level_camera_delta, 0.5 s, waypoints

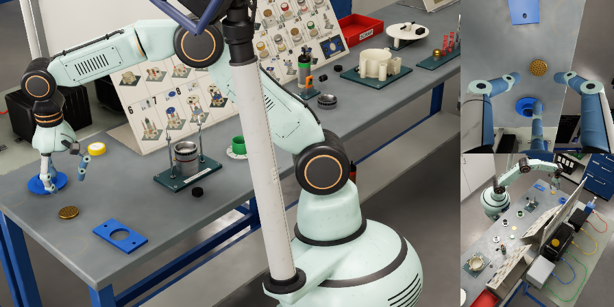R -429 810 1277, 0 100 0, -97 0 -24, 63, tips 0 -39 146, 34 20 146, -34 19 146. Base. Camera 910, -3 51 86, 100 5 0

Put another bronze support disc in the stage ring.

R499586496499500500501t500500500i499499500m501499500 B500500500
